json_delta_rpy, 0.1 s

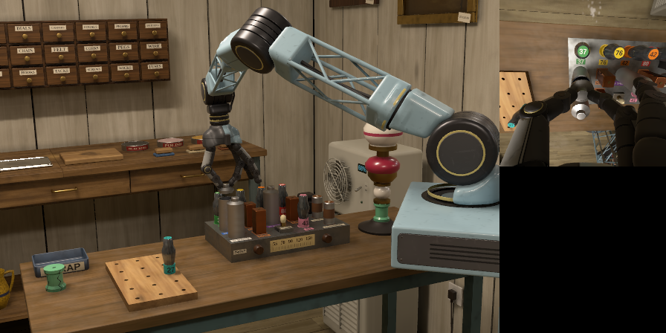R 755 -426 216, -5 -3 -100, -75 -66 6, 16, tips 0 -21 175, 30 97 176, 0 18 178, -30 95 176. Base. Camera 44 1346 669, 33 -92 -21, -94 -33 -3

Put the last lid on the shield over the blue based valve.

{"arm": {"position": {"x": -0.3, "y": -0.2, "z": -3.1}, "rotation": {"roll": -0.2, "pitch": -0.3, "yaw": 0.0}, "grip": 0.01}}
